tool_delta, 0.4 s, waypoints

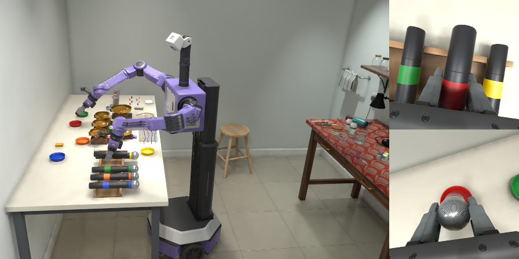R -743 914 2355, -67 75 0, -1 0 100, 47. L -424 948 1758, -36 93 -5, -13 0 99, 38. Base. Camera 1025, 2 39 92, 100 -6 0

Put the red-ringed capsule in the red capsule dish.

R505500518500500501490 L496499508500500500462 B500500500
